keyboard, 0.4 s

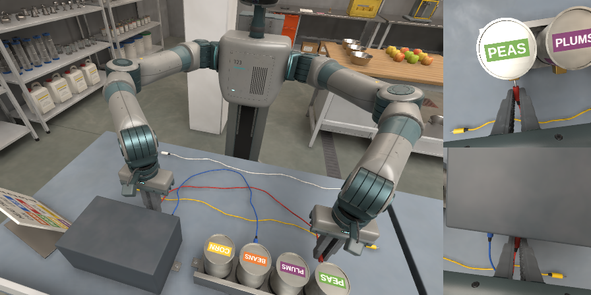R -170 581 392, 0 100 0, -97 0 24, 10. L 292 582 275, 0 100 0, -97 0 25, 10. Base. Camera 649, 3 64 77, 100 -5 0

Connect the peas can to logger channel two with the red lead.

R> a5 s16 x10 L> a5 r1 s16 x10
